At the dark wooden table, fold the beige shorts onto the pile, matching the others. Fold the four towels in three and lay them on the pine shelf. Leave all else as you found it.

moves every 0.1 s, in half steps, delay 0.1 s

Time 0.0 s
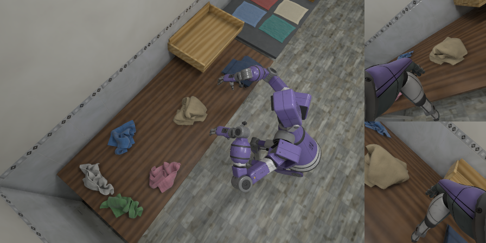C566 R589853484500600500410500543096t515488623i521606624m504606625r487607622e672840502 L569840380500600500591500458096t515512623i521394624m504394625r487393622e591821299

hold
E491500
E467500
E433500
E401500
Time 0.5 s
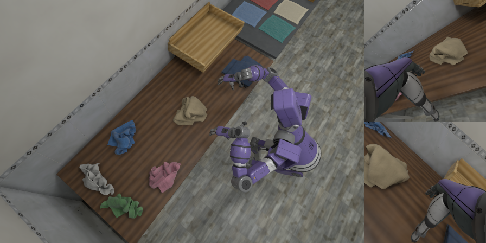C566 R589853484500600500410500543096t515488623i521606624m504606625r487607622e672840502 L569840380500600500591500458096t515512623i521394624m504394625r487393622e591821299

E380500
E371500
E379500
E403500
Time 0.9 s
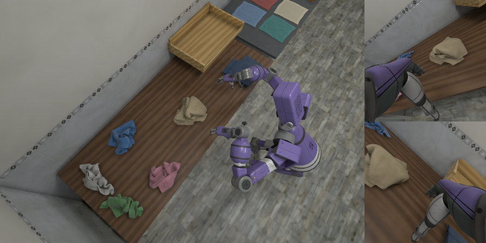C566 R589853484500600500410500543096t515488623i521606624m504606625r487607622e672840502 L569840380500600500591500458096t515512623i521394624m504394625r487393622e591821299

E438500
hold
hold
hold
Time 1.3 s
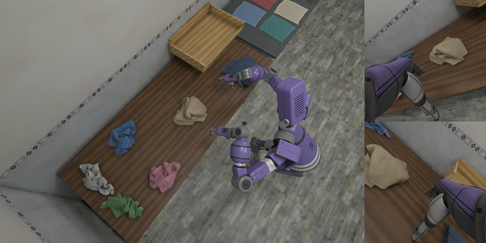C566 R589853484500600500410500543096t515488623i521606624m504606625r487607622e672840502 L569840380500600500591500458096t515512623i521394624m504394625r487393622e591821299

hold
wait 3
B500500496
B500500486
B500500474
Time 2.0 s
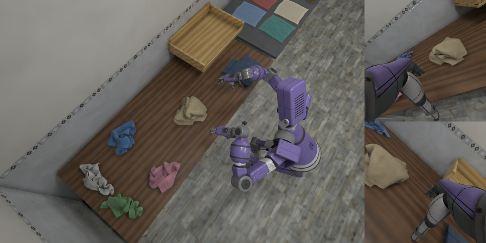C566 R591853486500600500410500544096t515488623i521606624m504606625r487607622e674840503 L569840382500600500590500456096t515512623i521394624m504394625r487393622e589821301

B500500463
B500500454
B500500444
B500500437
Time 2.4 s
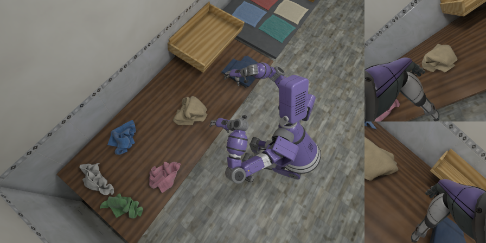C566 R607853499500600500417500556096t515488623i521606624m504606625r487607622e691840504 L571840399500600500583500444096t515512623i521394624m504394625r487393622e580821316

B500500430
B500500426
B500500423
B500500424
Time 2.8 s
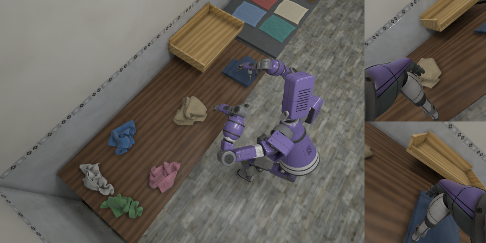C566 R633853514500600500430500571096t515488623i521606624m504606625r487607622e713840503 L577840423500600500571500429096t515512623i521394624m504394625r487393622e571821336

B500500424
B500500427
B500500433
B500500437
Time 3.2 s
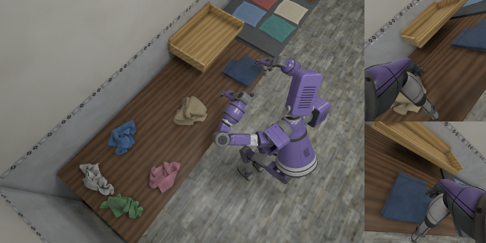C566 R665853525500600500448500585096t515488623i521606624m504606625r487607622e741840496 L591840448500600500553500415096t515512623i521394624m504394625r487393622e565821366

B500500445
B500500455
B500500464
B500500476
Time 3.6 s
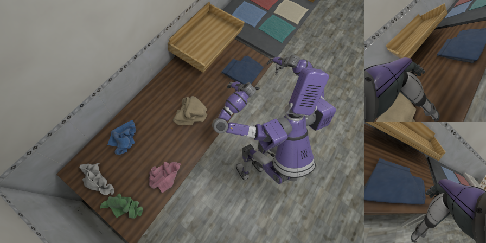C566 R690853528500600500462500592096t515488623i521606624m504606625r487607622e761840486 L604840464500600500538500408096t515512623i521394624m504394625r487393622e565821388

B500500488
hold
hold
hold
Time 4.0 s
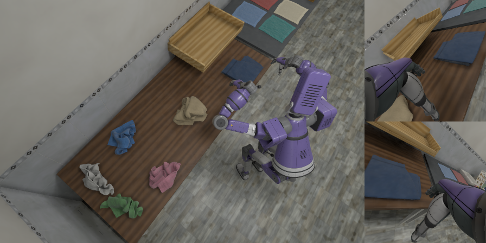C566 R694853528500600500465500594096t515488623i521606624m504606625r487607622e766840483 L607840467500600500535500406096t515512623i521394624m504394625r487393622e566821394

hold
E502500
E519500
E548500
E579500
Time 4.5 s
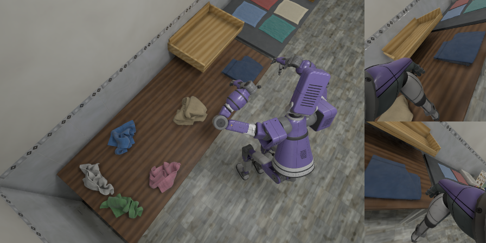C566 R694853528500600500465500594096t515488623i521606624m504606625r487607622e766840483 L607840467500600500535500406096t515512623i521394624m504394625r487393622e566821394

E598500
E598500
E577500
hold
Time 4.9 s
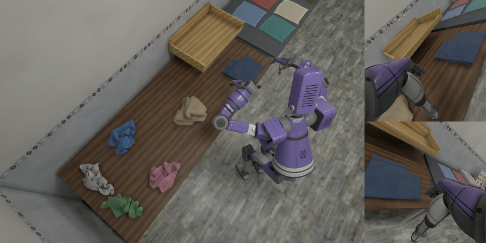C566 R694853528500600500465500594096t515488623i521606624m504606625r487607622e766840483 L607840467500600500535500406096t515512623i521394624m504394625r487393622e566821394

hold
hold
hold
hold
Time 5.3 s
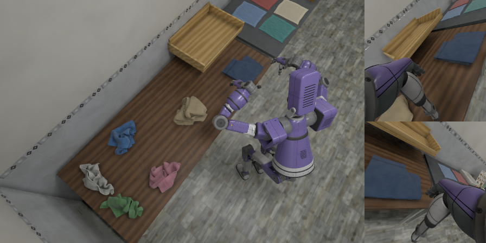C566 R694853528500600500465500594096t515488623i521606624m504606625r487607622e766840483 L607840467500600500535500406096t515512623i521394624m504394625r487393622e566821394

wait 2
B500501501
B500504506
B500509514
B500514523
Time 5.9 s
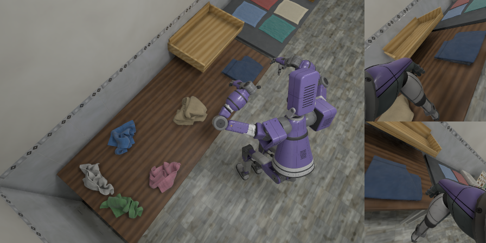C566 R690853527500600500463500593096t515488623i521606624m504606625r487607622e762840484 L603840465500600500537500407096t515512623i521394624m504394625r487393622e564821391

B500519530
B500524537
B500528542
B499531547
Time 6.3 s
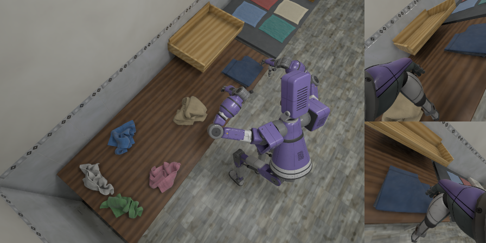C566 R664853522500600500453500588096t515488623i521606624m504606625r487607622e741840487 L585840450500600500547500412096t515512623i521394624m504394625r487393622e554821373

B499534551
B499535553
B499536555
B499535555
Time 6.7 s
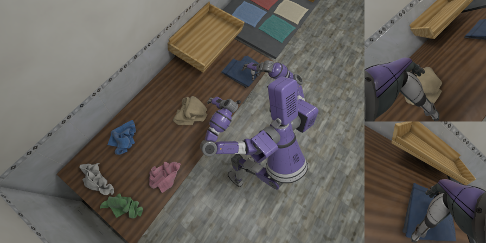C566 R627853509500600500439500580096t515488623i521606624m504606625r487607622e708840486 L560840425500600500561500421096t515512623i521394624m504394625r487393622e542821343

B499535554
B499533551
B499531548
B499527543
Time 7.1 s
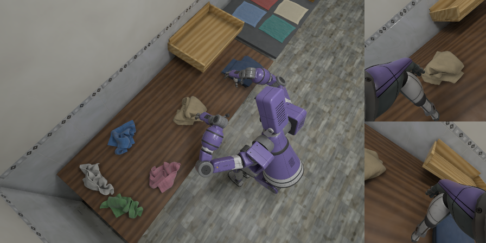C566 R593853490500600500428500569096t515488623i521606624m504606625r487607622e677840481 L541840397500600500573500431096t515512623i521394624m504394625r487393622e536821314

B499525538
B500520531
B500515523
B500510516
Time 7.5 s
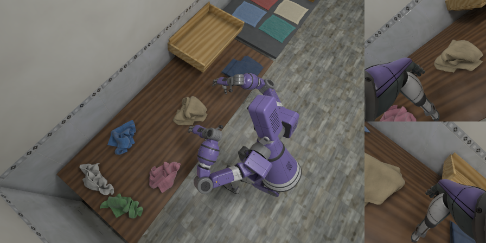C566 R574853476500600500421500561096t515488623i521606624m504606625r487607622e659840475 L531840378500600500579500439096t515512623i521394624m504394625r487393622e535821295

B500505508
hold
hold
hold
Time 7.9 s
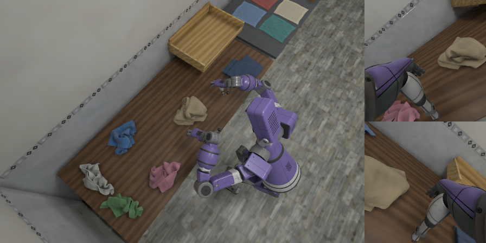C566 R572853474500600500420500560096t515488623i521606624m504606625r487607622e656840474 L530840375500600500580500440096t515512623i521394624m504394625r487393622e535821292

hold
hold
hold
L495522534500490500500t500499500i500501500m500501500r500501500
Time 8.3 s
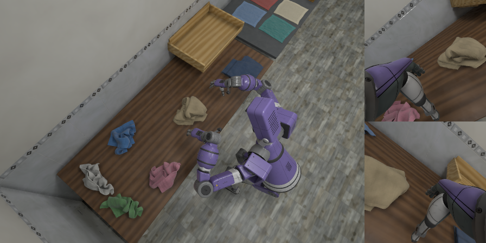C566 R572853474500600500420500560096t515488623i521606624m504606625r487607622e656840474 L530840375500600500580500440096t515512623i521394624m504394625r487393622e535821292

L492544566500482500500t500494501i500506501m500507500r500507500
L490554580500478500500t500489501i500511501m500512500r500512500
L489554578500478500500t500485501i500514501m500512500r500512500
L489552576501478502500t500487500i500512500m500512500r500512500
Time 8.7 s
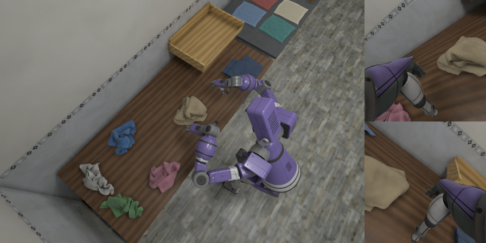C566 R572853474500600500420500560096t515488623i521606624m504606625r487607622e656840474 L528851391501600500588499453081t515501624i521406626m504405625r488404622e530825310

L492550576501478502500t500488500i500511500m500512500r500512500
L492552579500478500500t500495500i500502500m500502500r500507500
L490554580500478500500t500484500i500508500m500505500r500505500e505518586
L491552577501478502500t500498500i500503500e510516583
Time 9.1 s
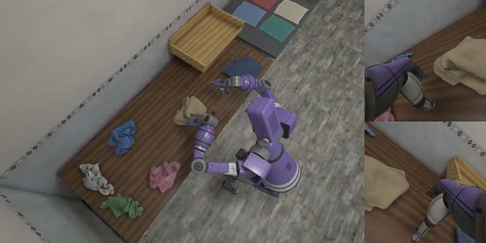C566 R572853474500600500420500560096t515488623i521606624m504606625r487607622e656840474 L526863409501600500595499469060t515489625i521415626m504413625r488415622e530830329

L490550570501480502500t500492500i500505500e514518575
L493550550t500505500i500499500
L495548526501498502500
L495550514
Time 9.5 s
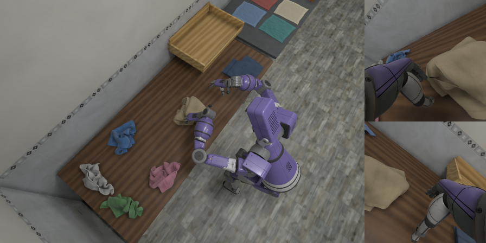C566 R572853474500600500420500560096t515488623i521606624m504606625r487607622e656840474 L524874420500600499597500477054t515487625i521418626m504417625r488416622e532835340

L495548514
L495550514
L495546514
L496526508
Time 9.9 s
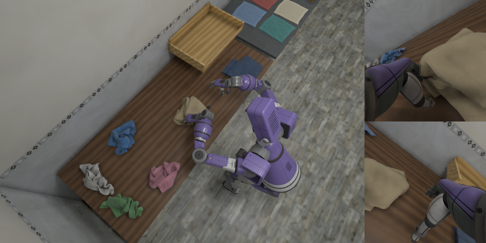C566 R572853474500600500420500560096t515488623i521606624m504606625r487607622e656840474 L523884423500600500597500477056t515489625i521417626m504417625r488416622e534840342

L500508503
hold
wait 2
L499508498
L497516500
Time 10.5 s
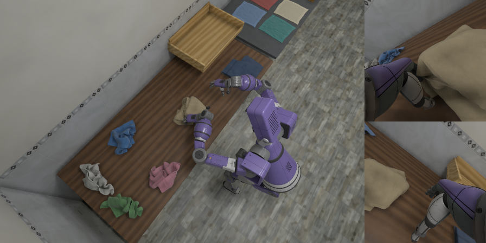C566 R572853474500600500420500560096t515488623i521606624m504606625r487607622e656840474 L523885423500600500597500477056t515489625i521417626m504417625r488416622e534841342

L496520498e500504497
L496520498e500502497
L496520498
L497520500
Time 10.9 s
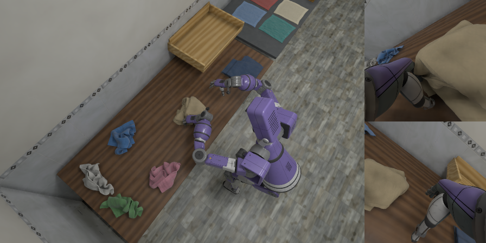C566 R572853474500600500420500560096t515488623i521606624m504606625r487607622e656840474 L523889423500600500597500477056t515489625i521418626m504417625r488416622e534842342

L499516498
Li500498500
Li500497500
hold
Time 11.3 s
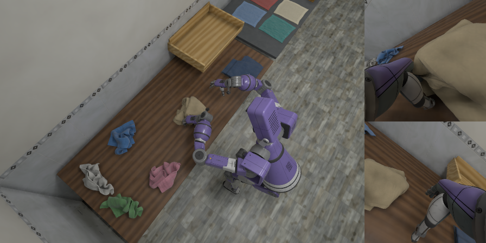C566 R572853474500600500420500560096t515488623i521606624m504606625r487607622e656840474 L522890423498600501597502477056t515489625i521419625m504417625r488416622e534843342

Li501496501
hold
Lt500498500i501502501m500503500r500503500
Lt500495500i500505500m500505500r500505500
Lm500505500r500505500
Lt500496500i500505500m500505500r500505500
Lt500496500m500505500r500505500
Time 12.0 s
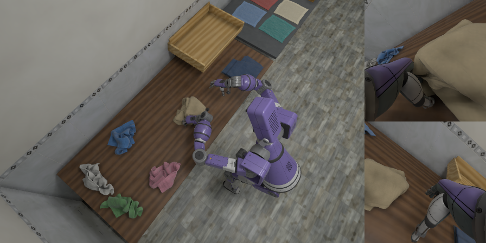C566 R572853474500600500420500560096t515488623i521606624m504606625r487607622e656840474 L522890423498600501597502477048t515485625i521421625m504422625r488421622e534843342

Lt500496500i500505500m500505500r500505500
Lt500496500m500505500r500505500
Lt500496500m500505500r500505500
Lt500496500i500500501m500505500r500505500
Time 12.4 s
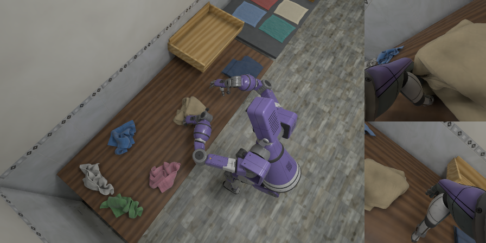C566 R572853474500600500420500560096t515488623i521606624m504606625r487607622e656840474 L522890423498600501597502477040t515480625i521422625m504428625r488427622e534843342

Lt500495500m500505500r500505500
Lt500495500m500505500r500505500
Lt500495500m500505500r500505500
Lt499495500i500501500m500505500r500505500
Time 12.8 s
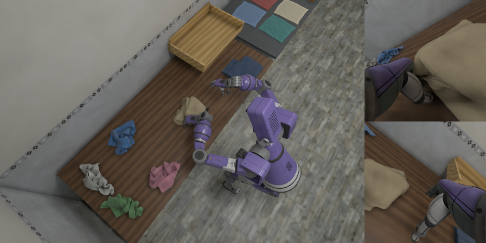C566 R572853474500600500420500560096t515488623i521606624m504606625r487607622e656840474 L522890423498600501597502477033t516475625i521421626m504434626r488434622e534843342

Lt499495500m500506500r500505500
Lt500495500m500506500r500505500
Lt500495500m500506500r500505500
Lt500494500m500506500r500505500
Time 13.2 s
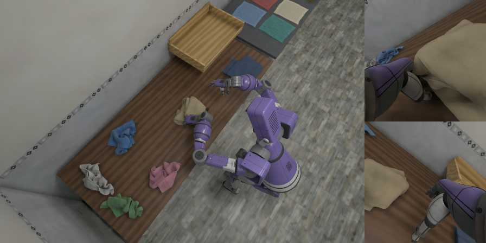C566 R572853474500600500420500560096t515488623i521606624m504606625r487607622e656840474 L522890423498600501597502477025t515470625i521421625m504439626r488439622e534843342

Lt500494499m500506499r500505500
Lt500493499m500507499r500505500
Lt500494499m500507499r500505500
Lm500506499r500505500
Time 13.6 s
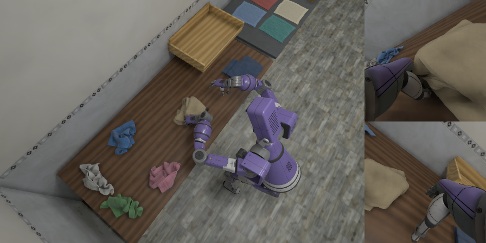C566 R572853474500600500420500560096t515488623i521606624m504606625r487607622e656840474 L522890423498600501597502477015t515464624i521421625m504445626r488446622e534843342

Lt500496500m500507499r500506500
Lt500495500m500503499
Lt500494499
Lt500492499m500502498
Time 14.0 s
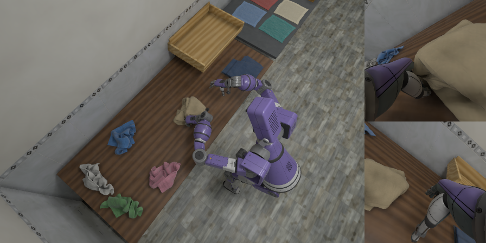C566 R572853474500600500420500560096t515488623i521606624m504606625r487607622e656840474 L522890423498600501597502477013t515463625i521421625m504446627r488452622e534843342

Lt500492499
hold
Lr500498500
Lt501487494i500507499m501508496r500488500
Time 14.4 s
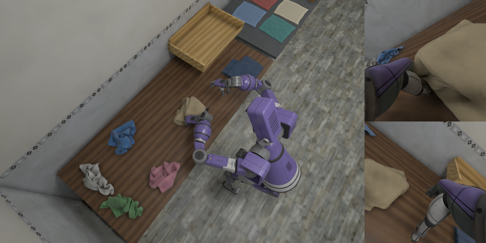C566 R572853474500600500420500560096t515488623i521606624m504606625r487607622e656840474 L522890423498600501597502477011t515459626i521421625m503445627r488453622e534843342

Lt503476489i500514498m501511495
Lt504469483i500519497m501514493
Lt502474486i500516497
Lt500485491
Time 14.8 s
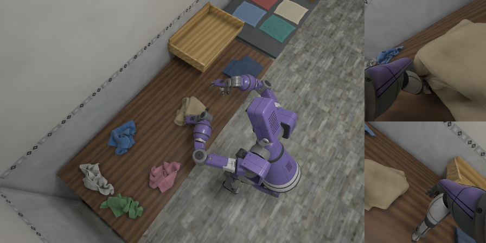C566 R572853474500600500420500560096t515488623i521606624m504606625r487607622e656840474 L522890423498600501597502477000t518439617i521430624m504453624r488441622e534843342

Lt500492495m501503499r500501500
Lt500492495
hold
Li500511498
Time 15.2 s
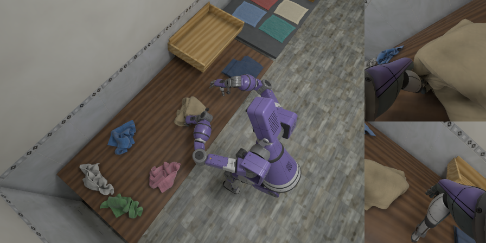C566 R572853474500600500420500560096t515488623i521606624m504606625r487607622e656840474 L522890423499600501597502477000t518437616i521430624m505457621r488442622e534843342

hold
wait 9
L502500493
L502488489
L499478488t500491495m500502499
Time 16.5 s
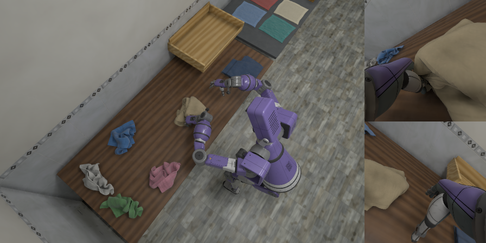C566 R572853474500600500420500560096t515488623i521606624m504606625r487607622e656840474 L522890422499600500597501477000t518437616i521430624m505458621r488442622e534843341

L497470490t500490495r500501500
L496466485500506500500i499511497
L496466478500512500500
L495466474499514498500t500490494
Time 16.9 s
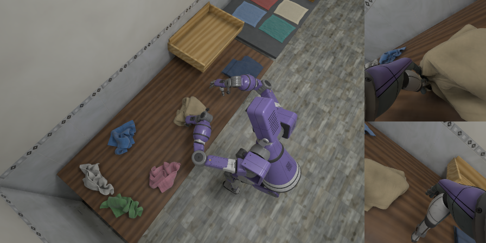C566 R572853474500600500420500560096t515488623i521606624m504606625r487607622e656840474 L521882418500600500596500473000t518437617i521430624m505458621r488443622e532839336

L495466476499514498500m500502499e489476466
L495466476500516500500
L496468478500514500500t501490494
L496480485500508500500
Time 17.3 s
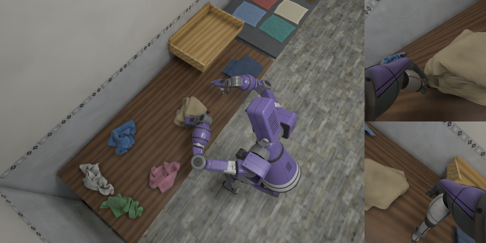C566 R572853474500600500420500560096t515488623i521606624m504606625r487607622e656840474 L520875413500600500593500462000t517436617i521430624m505459621r488443622e530835329

Li500512497r500501500
L500500500
Lt501490494
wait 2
L496474495500506500500
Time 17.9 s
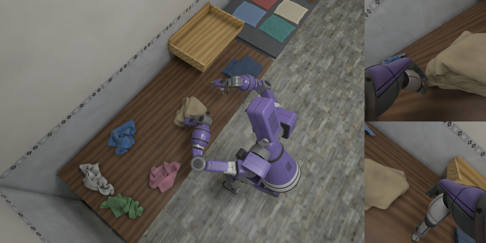C566 R572853474500600500420500560096t515488623i521606624m504606625r487607622e656840474 L520874412500600500592500461000t517436617i521430624m505459621r488444622e530835328

L493448490500514500500t501490494
L490440487500516500500
L490442487500514500500
L490438487500514500500e498466484
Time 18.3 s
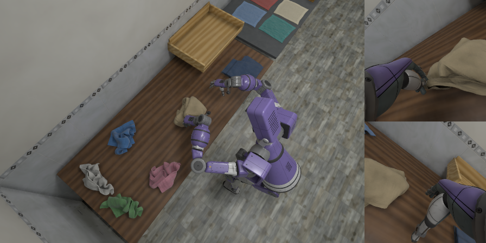C566 R572853474500600500420500560096t515488623i521606624m504606625r487607622e656840474 L519864410500600500588500453000t517436617i521430624m505459621r488444622e530831325

L492436489501516502500e499466486
L493432498506516508500e500472483
L496426505512516513500e500474487
L497420510515518516500e501474484
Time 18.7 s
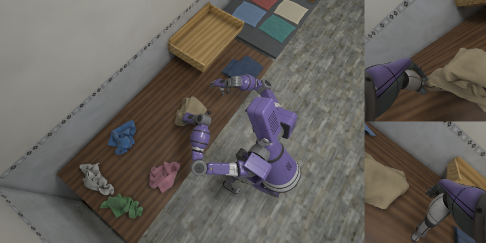C566 R572853474500600500420500560096t515488623i521606624m504606625r487607622e656840474 L517847409494600505581507441000t517436617i521430624m505459621r488444622e529823320

L496420508513516518500
L496420508513516518500
L497422510516518518500
L497422510516518518500
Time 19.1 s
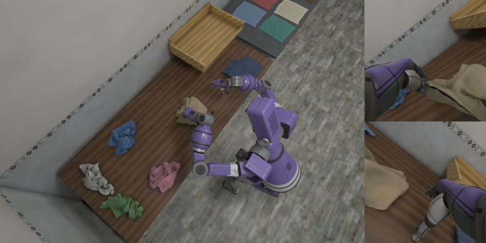C566 R572853474500600500420500560096t515488623i521606624m504606625r487607622e656840474 L515829412483597517570524433000t517435617i521430624m505459621r488444622e530818318

L498428507515516516500
L498458504509508508500
L498488501502502503500
Lt502493494m500499500
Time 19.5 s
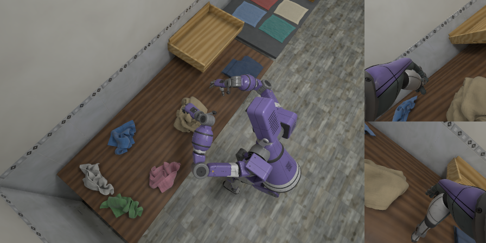C566 R572853474500600500420500560096t515488623i521606624m504606625r487607622e656840474 L515819413477594525563534430000t516435617i521430624m505459621r488444622e530816317

hold
L500500500
Lt501500499i499507498m500498501
Lt499508503i500502500m500495503
Lt498521508i500501502m499491505r500505500
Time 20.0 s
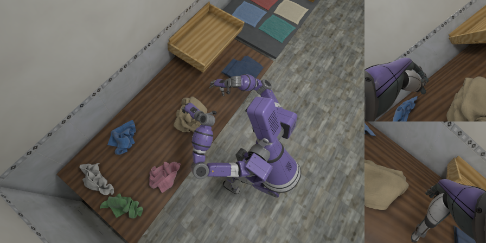C566 R572853474500600500420500560096t515488623i521606624m504606625r487607622e656840474 L515819413477594525563534430000t517437616i521431624m505458621r488444622e530816317

Lt498520507m499492504
Lt498518506i500505501m499492503r500502500
R494504495500496500500t500506501i500494501m500494500r500494500 L504514499499500498500t498520502i500506500m500486501r500490500
R484508485500490500500t500511501i500489501m500488500r500488500 L510534500496498495500t498520501i500499499m499479502r500484500e499508496
